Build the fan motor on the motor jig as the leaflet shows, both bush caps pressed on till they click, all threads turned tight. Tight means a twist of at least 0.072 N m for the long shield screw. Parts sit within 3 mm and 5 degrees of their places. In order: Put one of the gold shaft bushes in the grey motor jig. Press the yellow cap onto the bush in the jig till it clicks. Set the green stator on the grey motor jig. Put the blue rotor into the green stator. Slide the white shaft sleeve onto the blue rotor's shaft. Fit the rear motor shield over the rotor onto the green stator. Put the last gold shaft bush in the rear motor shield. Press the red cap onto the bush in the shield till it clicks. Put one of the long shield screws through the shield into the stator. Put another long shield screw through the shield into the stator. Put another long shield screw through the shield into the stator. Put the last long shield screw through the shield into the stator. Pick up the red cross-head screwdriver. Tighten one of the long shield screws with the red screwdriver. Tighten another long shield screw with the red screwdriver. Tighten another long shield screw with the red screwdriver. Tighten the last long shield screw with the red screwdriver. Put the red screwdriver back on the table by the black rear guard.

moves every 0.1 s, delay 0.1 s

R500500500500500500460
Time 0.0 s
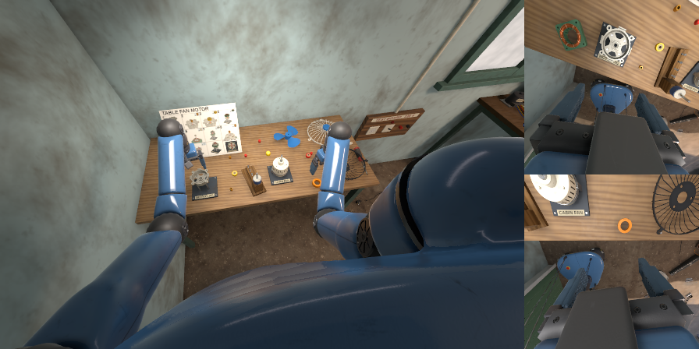C558 R568681370500600500594500535094e553647296 L425671363500600500594500535094e436630286

R494500500501501500460 L499503496
R485502500504502500460 L497507490500499500500
R470504499503504500500 L493516480500497500500
R453505498500506500460 L490524469500495500500
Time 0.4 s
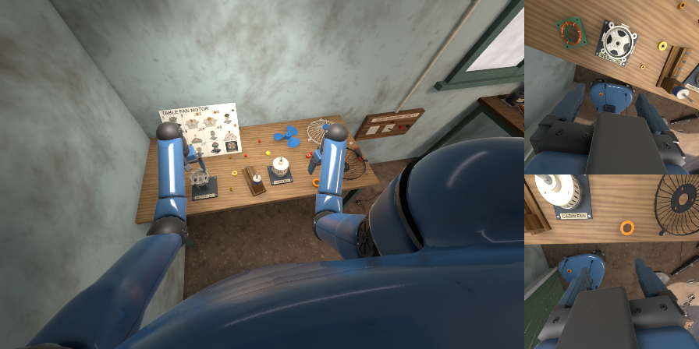C558 R563682370500600503595498533076e551648294 L424673360500600500593500536094e436632284

R443507497498508500468 L487530462500495500500
R438508497497508501500 L486533460500495500500
R437508498498508501500 L486534460500494500500
R437508499499509501500 L487534460500494500500
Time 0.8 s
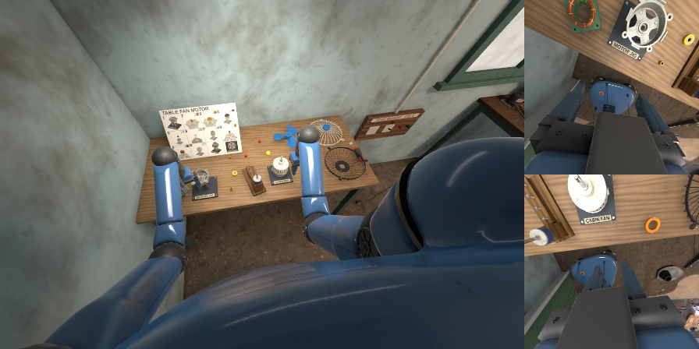C558 R538685370501600500598499522036e545649293 L419687344500600500590500544094e436642269

R439508499500509501500 L488533459500495500500
R442508498500508501500 L488533459500495500500
R453506498500506501500 L487532461500494500500
R467503499500505501500 L487531462500495500500
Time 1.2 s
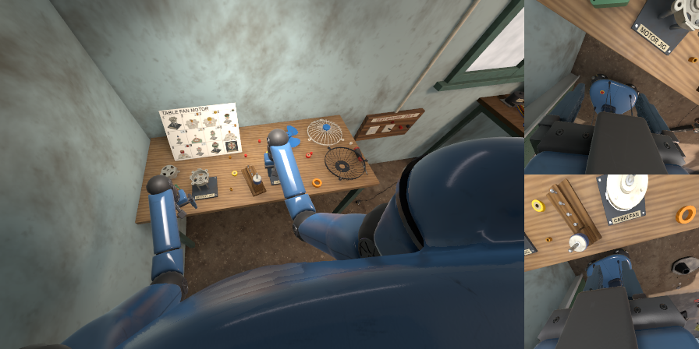C558 R512689369500600500600500509036e536648294 L413702325500600500586500551094e437650251

R482502500 L490525469500496500500
L494517479500497501500
R500500501 L497509489
R501500500500500500500 L499503496499499500500
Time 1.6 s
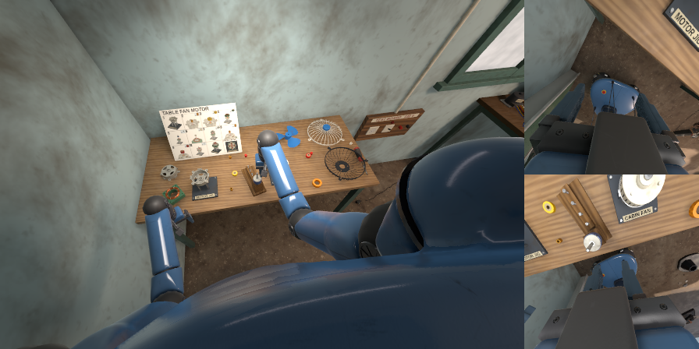C558 R505689369500600500600500506036e533647296 L409712314500600500583500556094e439653240

hold
L500500500500500500500
L500500500
L500499500
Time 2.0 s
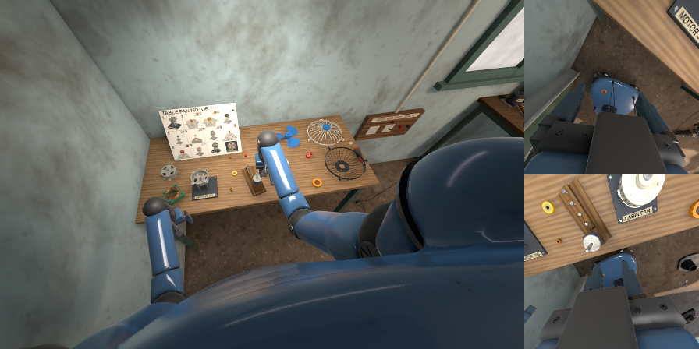C558 R505689369500600500600500506036e533647296 L409712313500600500583500556094e439653239

B501500501
B504499503
B509497505
B513495508
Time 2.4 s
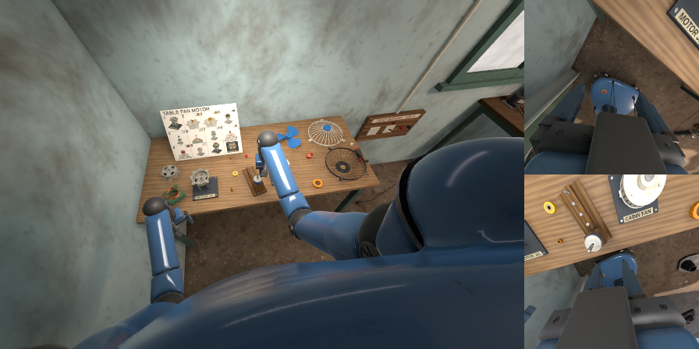C558 R505689369500600500600500506036e533647296 L409712313500600500583500556094e439653240

B517494511
B521493513
B524492515
B527491517
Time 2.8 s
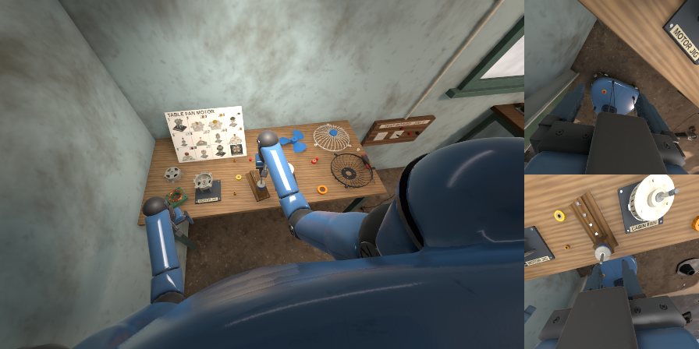C558 R505689369500600500600500506036e533647294 L409712313500600500583500556094e439653238

B529490519
B532489520
R500500501 B533489521
B535489522
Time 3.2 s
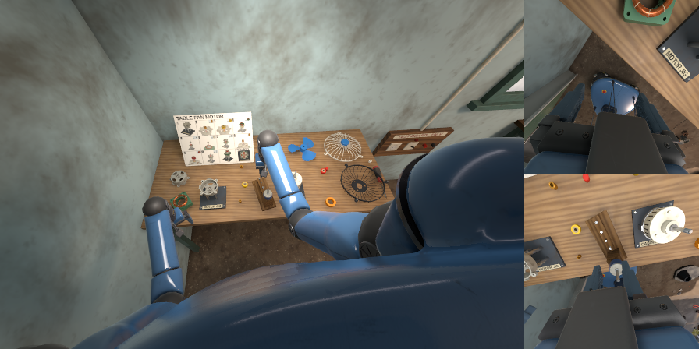C558 R505689369500600500600500506036e533647296 L409712313500600500583500556094e439653240

B536489523
B536488523
B535488523
B534489523
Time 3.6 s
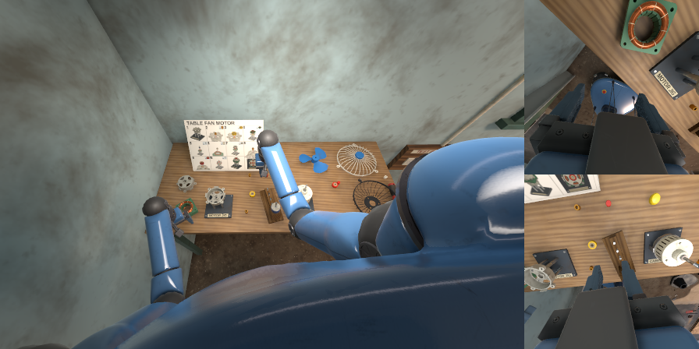C558 R505689369500600500600500506036e533647296 L409712313500600500583500556094e439653239

B534489522
B532489520
B529490519
B526491517
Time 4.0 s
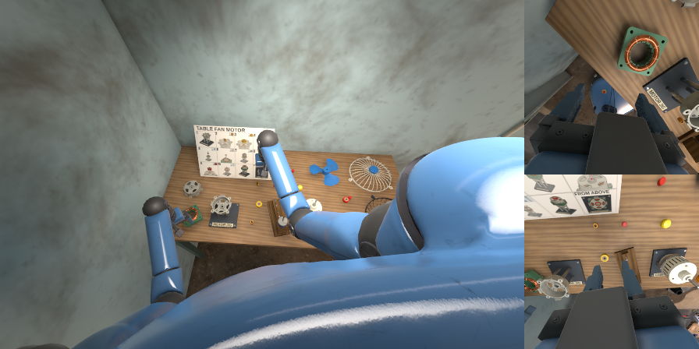C558 R505689369500600500600500506036e534647294 L409712313500600500583500556094e439653238

B524492515
B521493513
B517495511
B512496508
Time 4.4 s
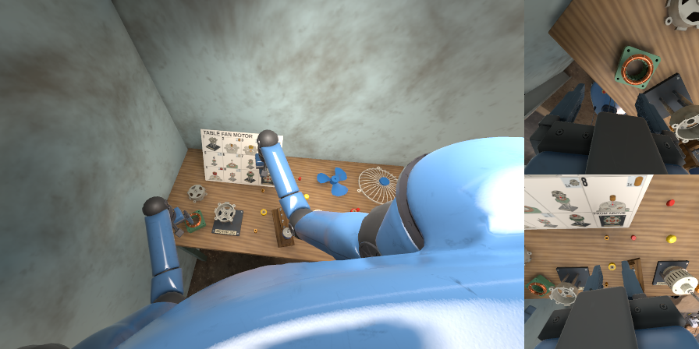C558 R505689369500600500600500506036e533647294 L409712313500600500583500556094e439653238

B508497506
B505498503
hold
hold
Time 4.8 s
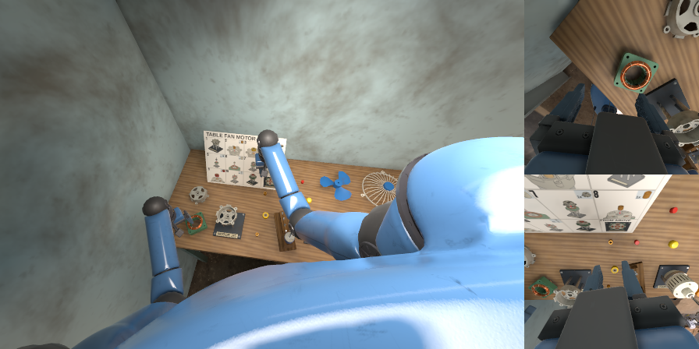C558 R505689369500600500600500506036e533647295 L409712313500600500583500556094e439653239

hold
hold
hold
hold
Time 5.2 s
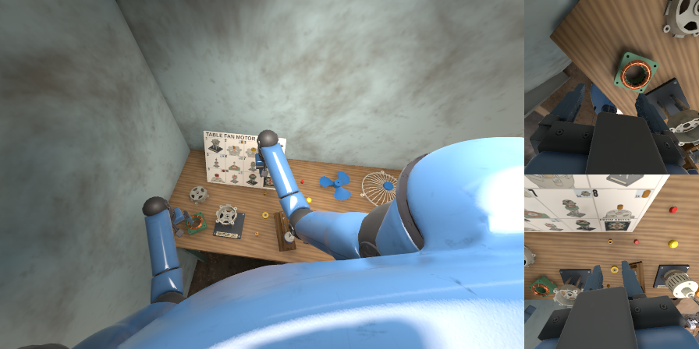C558 R505689369500600500600500506036e533647296 L409712313500600500583500556094e439653239

R500508500
R500518500
R499531499
R499542499
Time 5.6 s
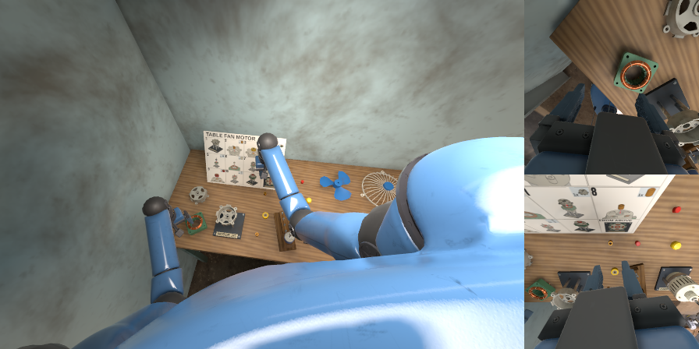C558 R505695369500600500600500506036e533647295 L409712313500600500583500556094e439653239

R499548499
R499550499
R499549499
R499545500
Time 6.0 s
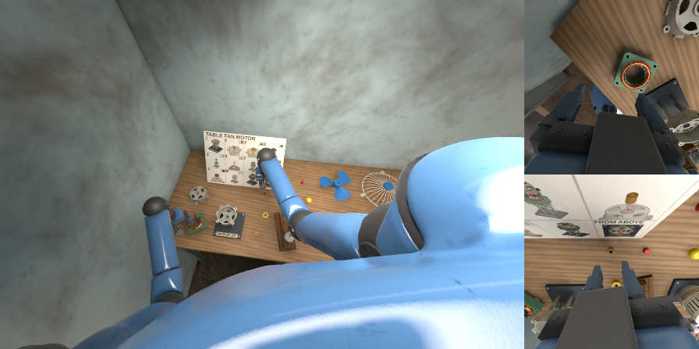C558 R504717368500600499600500506036e533647295 L409712313500600500583500556094e439653239

R499532500
R500518500
R500509500
R500504500
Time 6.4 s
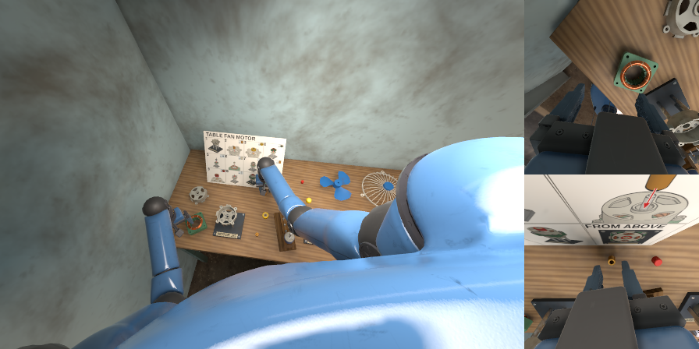C558 R504730368500600500600500506036e532646298 L409712313500600500583500556094e439653239

R500501499500499500500
R500501500
hold
hold
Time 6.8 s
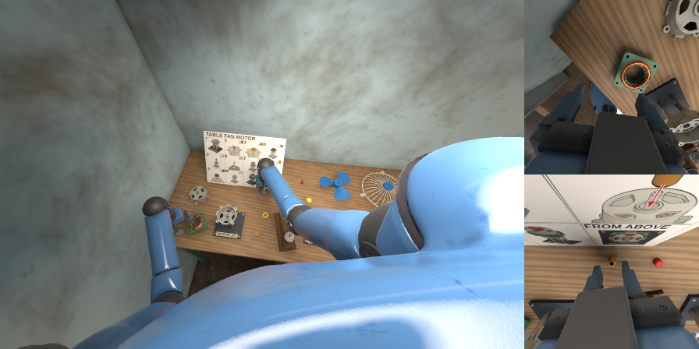C558 R504731368500600500600500507036e532645298 L409712313500600500583500556094e439653239

hold
R500503499
R500507499
R500511500500501501500
R500514500500501501464
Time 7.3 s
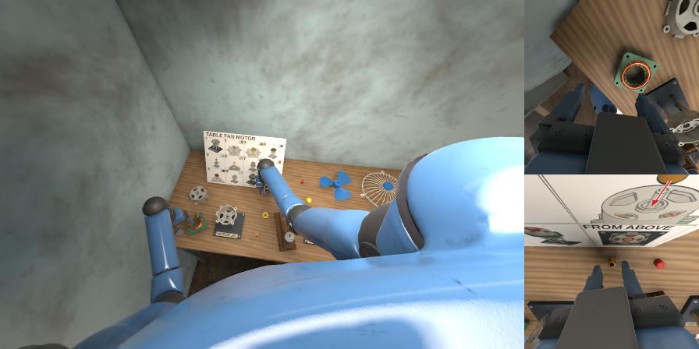C558 R504732368500600500600500507036e532645299 L409712313500600500583500556094e439653239

R500512500
R500508500
hold
hold
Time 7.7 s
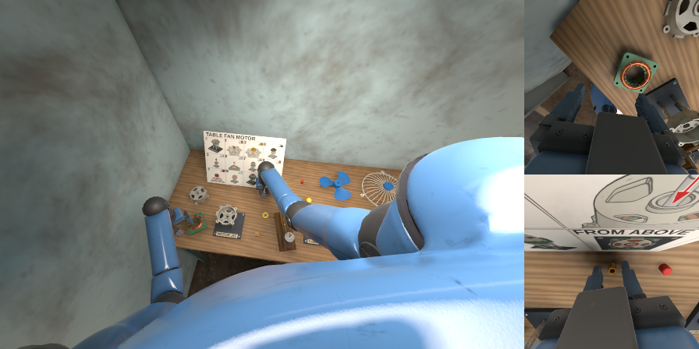C558 R504737368499600500600501506032e531644301 L409712313500600500583500556094e439653239

hold
hold
hold
hold
R499494499
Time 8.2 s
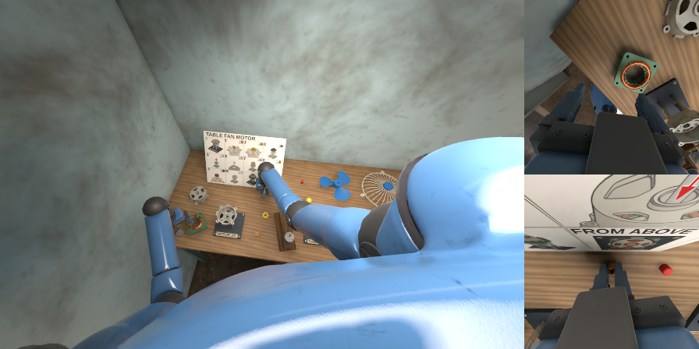C558 R504738368499600500600501506015e531644302 L409712313500600500583500556094e439653239

R496486496501499500500
R488477489500496500500
R480470482500493500500
R472467475500490499500
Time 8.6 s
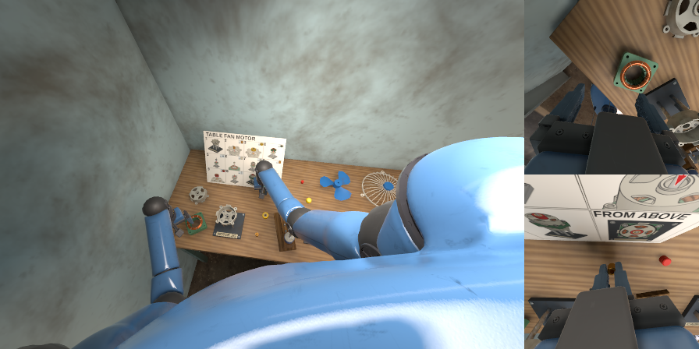C558 R500730365499600500600501510015e531646296 L409712313500600500583500556094e439653239

R467468470500489499500
R464468468499488500500
R464468468499487500500
R464468468499487500500
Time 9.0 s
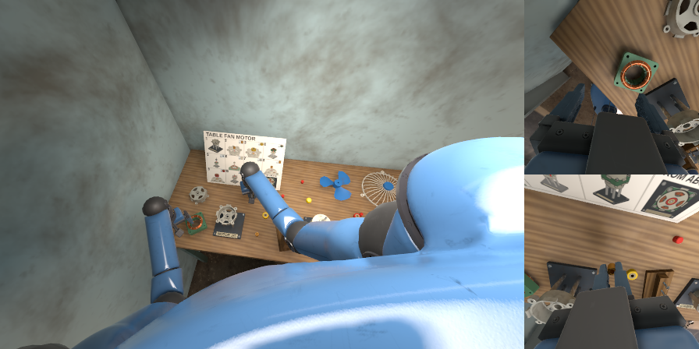C558 R486715352500600501596500527015e531649287 L409712313500600500583500556094e439653239

R463471467499487500500
R462476466500487500500
R461484466500487500500
R465495469499488500500
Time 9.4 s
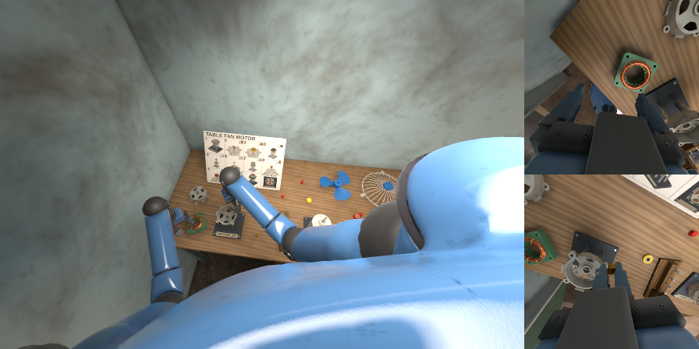C558 R472705339501600501590499543015e527650282 L409712313500600500583500556094e439653239

R472504476499490500500
R483508486500494501500
R494507494500498501500
R498504498
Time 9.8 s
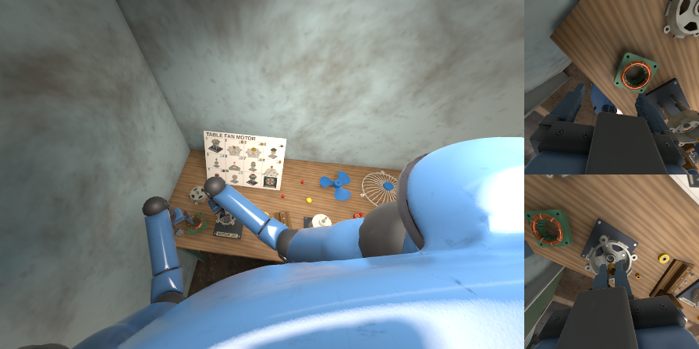C558 R459705329500600501583499556015e523649280 L409712313500600500583500556094e439653239

R500502499
R500501499
hold
hold
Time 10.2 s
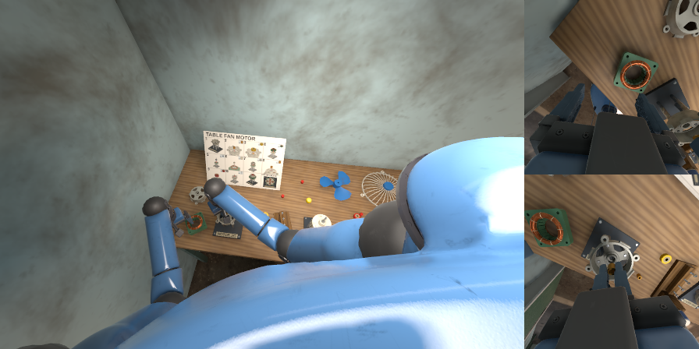C558 R459706328500600501583500556015e523649280 L409712313500600500583500556094e439653239

hold
R500501500500499500500
R501503499499499500500
R501504499499499500500
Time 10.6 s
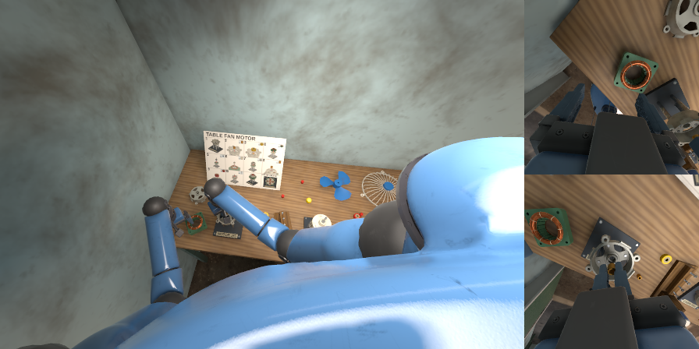C558 R459707328500600500582500557015e523649280 L409712313500600500583500556094e439653239

R500504500
R500505500
R500505499
R500505499
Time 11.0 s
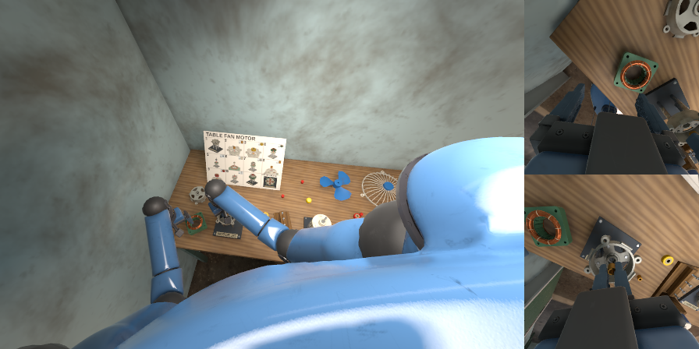C558 R459709328500600500582500557015e523649280 L409712313500600500583500556094e439653239

R500505500
R500505500
R500505500
R500504500
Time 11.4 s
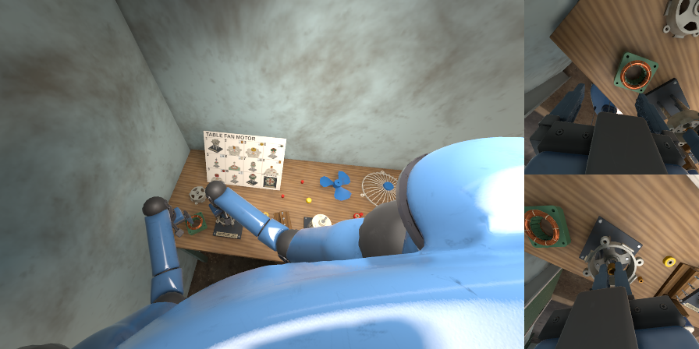C558 R459711328500600500582500557015e523649280 L409712313500600500583500556094e439653239

R500504500
R500505500
R500505500
R500505499
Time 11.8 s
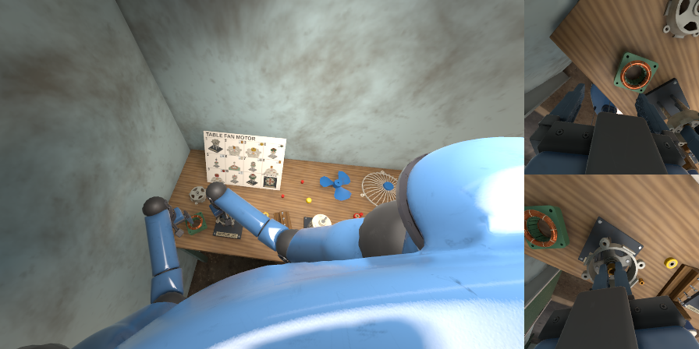C558 R459713328500600500582500557015e522649280 L409712313500600500583500556094e439653239

R500506499
R500506499
R500505499
R500500500
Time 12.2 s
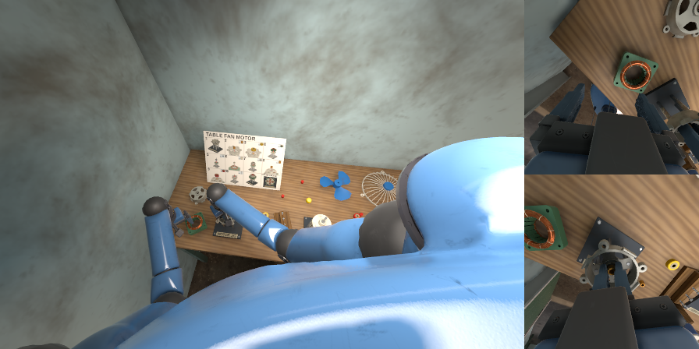C558 R459716328500600500582500557015e522649280 L409712313500600500583500556094e439653239

R500499499
hold
hold
hold
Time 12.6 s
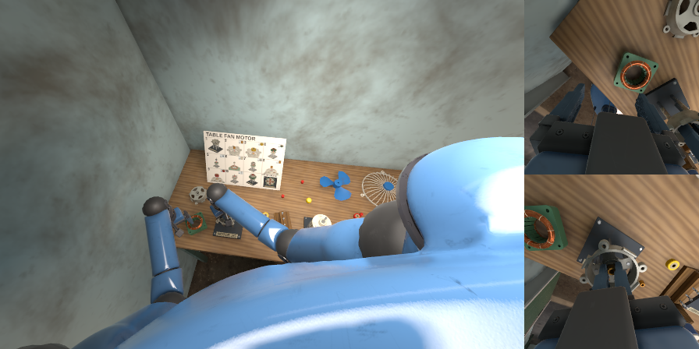C558 R459716328500600500582500557015e522649280 L409712313500600500583500556094e439653239

hold
R500500499500500500513
hold
hold
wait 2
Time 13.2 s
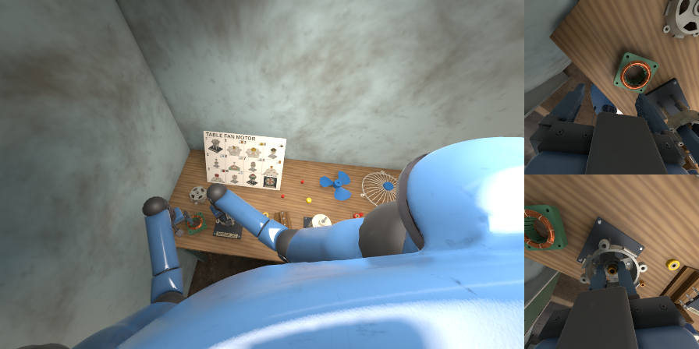C558 R459716328500600500582500557025e522649280 L409712313500600500583500556094e439653239

R500495500
R500488500
R505482501500499500500
R513476502500496500524
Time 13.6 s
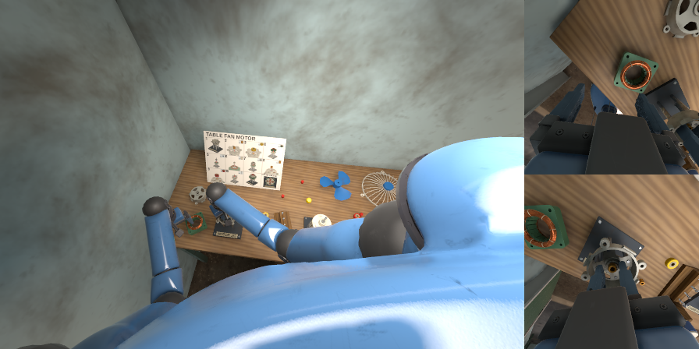C558 R459713328500600500582500557028e523649280 L409712313500600500583500556094e439653239

R526480504500493500500
R539489507500489500500
R548503509500486500500
R549515509500486500500
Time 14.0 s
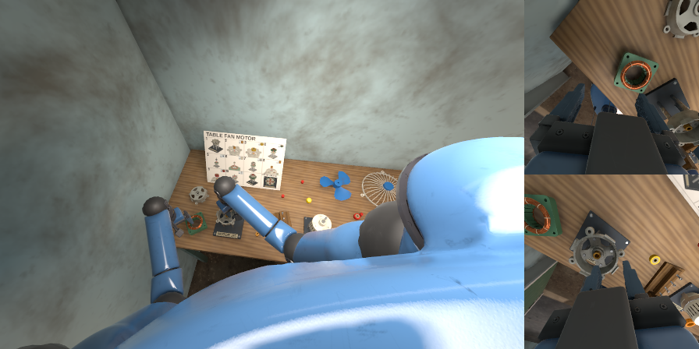C558 R470705330500600500575500566048e530651277 L409712313500600500583500556094e439653239

R546527509500487500500
R542536509500488500500
R539539507501489499500
R536538506501490499500
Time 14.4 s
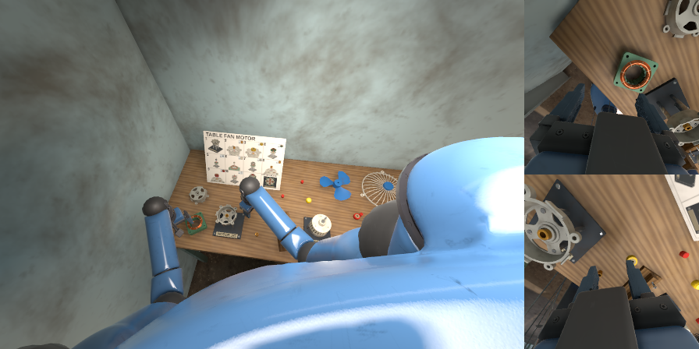C558 R490716334499600499560501580052e539653271 L409712313500600500583500556094e439653239

R528531505500492500500
R518519504500495500500
R510510502501497500500
R505505501
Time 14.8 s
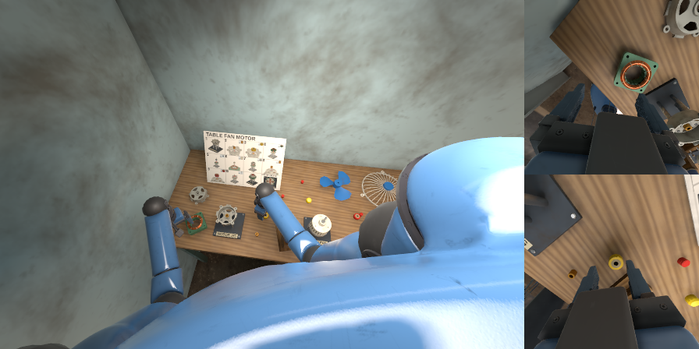C558 R502729336499600499550501586052e542654269 L409712313500600500583500556094e439653239

R502502501
hold
R500500500
R500500500500499500500
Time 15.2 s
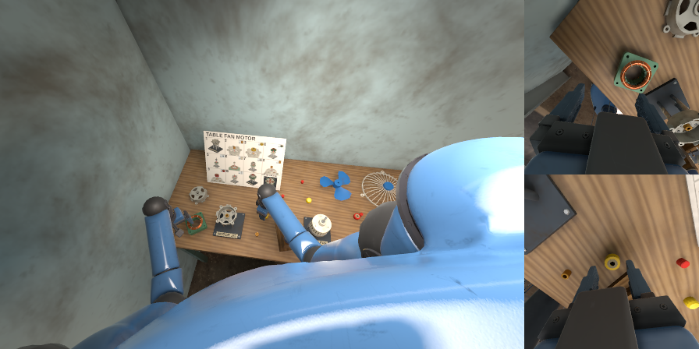C558 R504731336499600500549500587052e543654269 L409712313500600500583500556094e439653239

hold
hold
R500503500
R500508500
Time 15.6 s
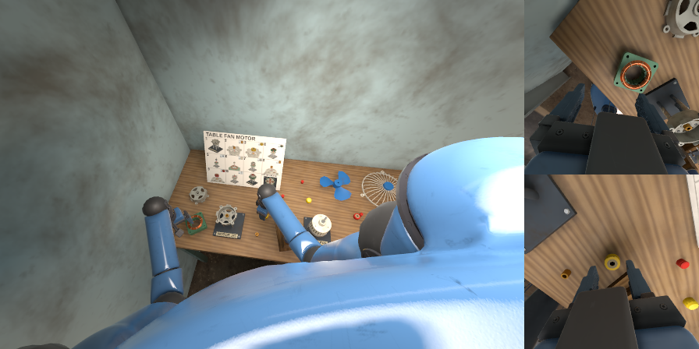C558 R504731336499600500548501588052e542654269 L409712313500600500583500556094e439653239

R500513500500500499500
R500515501500501499460
R500513501500501500460
R501509500500500500460
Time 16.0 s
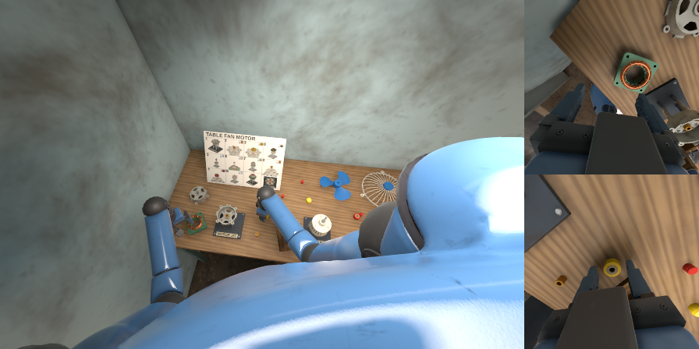C558 R504737337500600500549500587052e541654271 L409712313500600500583500556094e439653239

hold
R500501500
R500500500500500500464
hold
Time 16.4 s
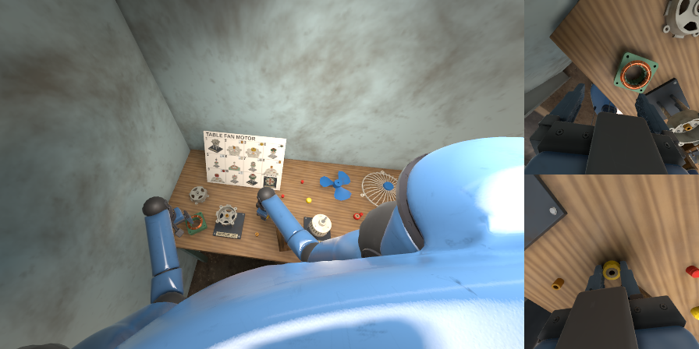C558 R505739337500600500548500587031e541653271 L409712313500600500583500556094e439653239

hold
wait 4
R498493499
R495484499500499500500
R486473497500496500500
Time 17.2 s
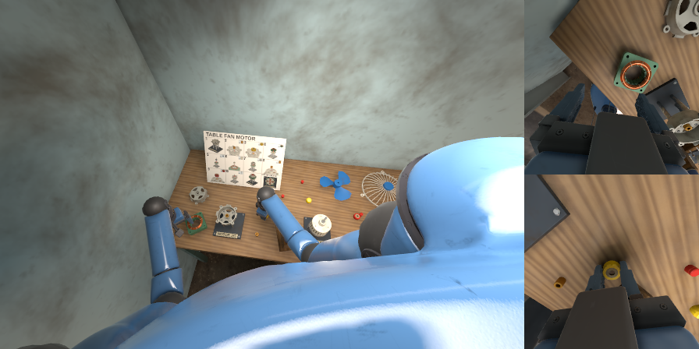C558 R504737336500600500548500588031e541653271 L409712313500600500583500556094e439653239

R476464495500493500500
R467459493500491500500
R461458492500490500500
R458458491500489500500
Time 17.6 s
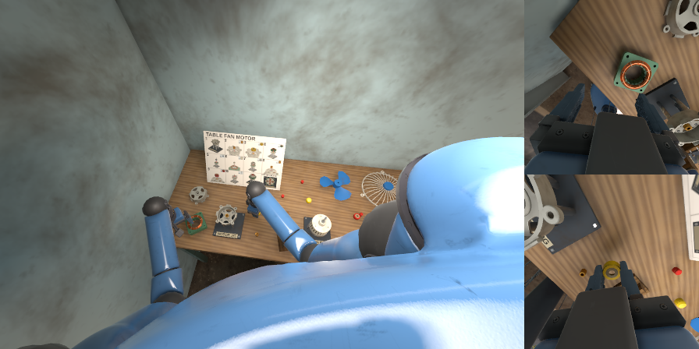C558 R492721334501600501538499592031e540653270 L409712313500600500583500556094e439653239

R456461492499489501500
R453470491499488501500
R450480490500487500500
R456495491500488500500
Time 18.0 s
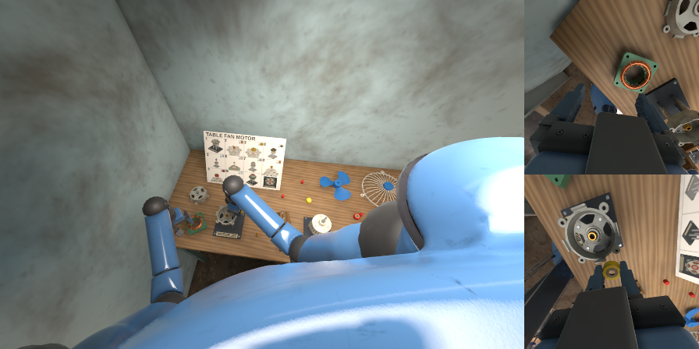C558 R475706331500600500523500597031e532652276 L409712313500600500583500556094e439653239

R466506494500491501500
R481509497500495501500
R493508499
R499506499
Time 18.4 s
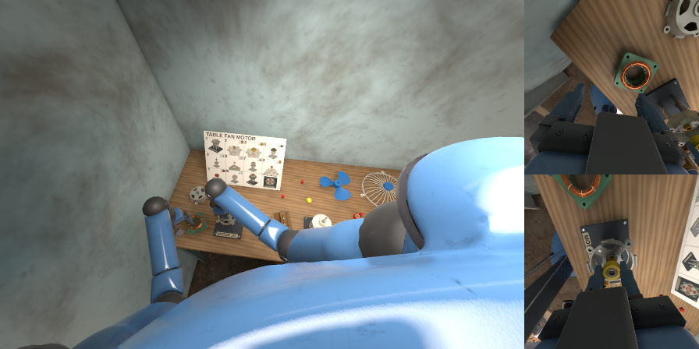C558 R459707328500600500509499600031e524649280 L409712313500600500583500556094e440653239

hold
R501501500
R500501500
hold
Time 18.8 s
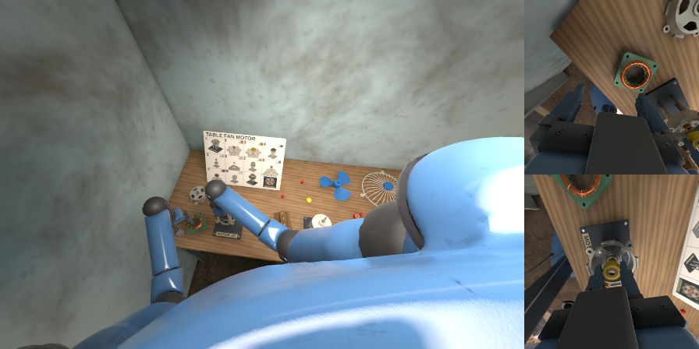C558 R459709328500600501510500600031e523649280 L409712313500600500583500556094e439653239

hold
hold
hold
R500502501499499500500
R500504501
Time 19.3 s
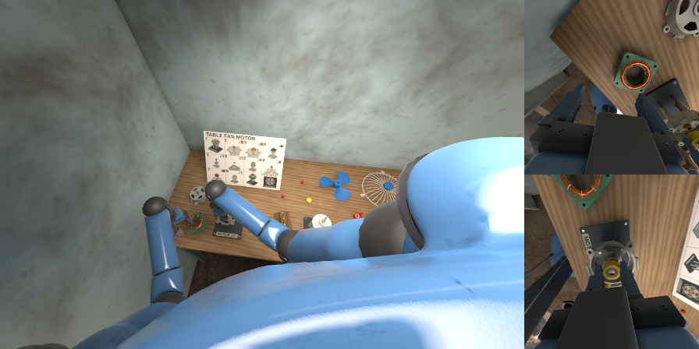C558 R459709328500600501510499600031e523649280 L409712313500600500583500556094e439653239

R500505501
R500505500
R500505500
R500505500
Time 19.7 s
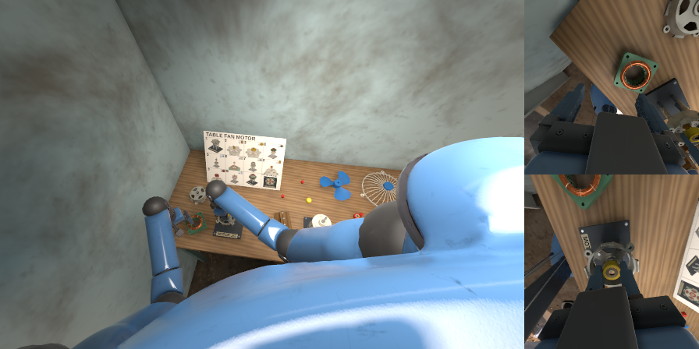C558 R459711328500600500509500600031e523649280 L409712313500600500583500556094e439653239

R500505500
R500505500
R500505500
R500505500
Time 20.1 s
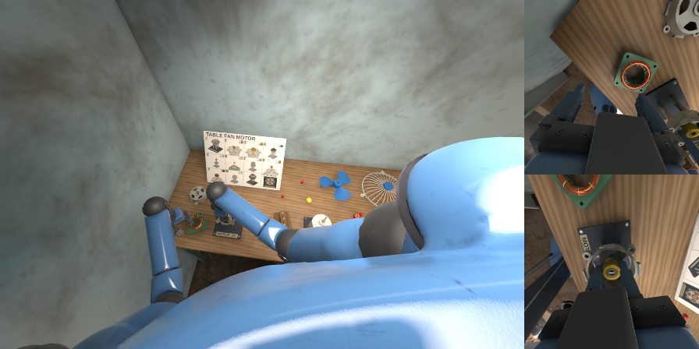C558 R459714328500600500509500600031e522649280 L409712313500600500583500556094e439653239

R500505500
R500506500
R500508500
R501511500
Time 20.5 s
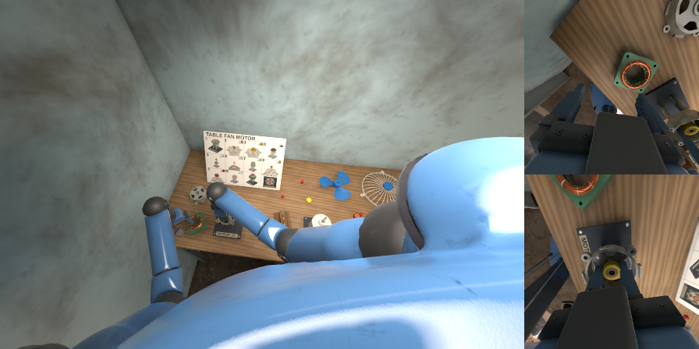C558 R459715329500600500509500600031e522649281 L409712313500600500583500556094e439653240

R501513499
R501512500
R501510500
hold
